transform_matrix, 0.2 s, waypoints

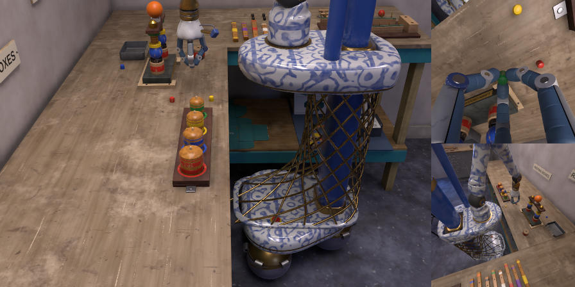R 384 106 948, 0 -1 -100, 85 53 0, 10, tips 0 -14 145, 11 6 144, -12 6 144. Base. Camera 252 1452 1517, 4 -83 -55, -100 -3 -2
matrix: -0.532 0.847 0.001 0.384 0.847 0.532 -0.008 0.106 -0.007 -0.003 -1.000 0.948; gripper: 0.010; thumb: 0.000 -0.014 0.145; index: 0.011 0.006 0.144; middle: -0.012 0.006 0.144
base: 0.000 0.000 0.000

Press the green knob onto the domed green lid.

matrix: -0.638 0.770 -0.007 0.377 0.770 0.638 0.001 0.158 0.005 -0.004 -1.000 0.955; gripper: 0.000; thumb: 0.000 0.003 0.136; index: -0.010 -0.006 0.130; middle: 0.011 -0.006 0.129
